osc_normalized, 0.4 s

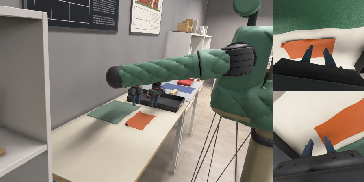R 608 -139 94, 2 3 -100, 20 98 4, 37. L 714 -59 95, -18 2 -98, -21 -98 2, 37. Base. Camera 5 1236 618, 47 -84 -28, -86 -50 8

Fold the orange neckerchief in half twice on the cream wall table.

[-0.050, -0.005, -0.060, 0.000, -0.037, 0.438, 0.33, -0.061, -0.369, -0.061, 0.081, -0.019, 0.430, 0.33, 0.000, 0.000, 0.000]
